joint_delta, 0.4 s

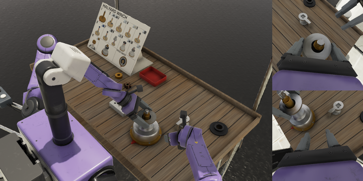R joints 142 61 38 127 109 40 -29, 466 -130 105, 30 59 -75, 89 -45 0, 54. L joints 130 46 55 133 63 35 40, 455 22 111, 46 -57 -68, -78 -63 0, 88. Torso joints 680. Base. Camera -183 -618 1070, 50 56 -66, 75 -66 1

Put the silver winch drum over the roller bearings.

L499501500500498500501506 B500500500
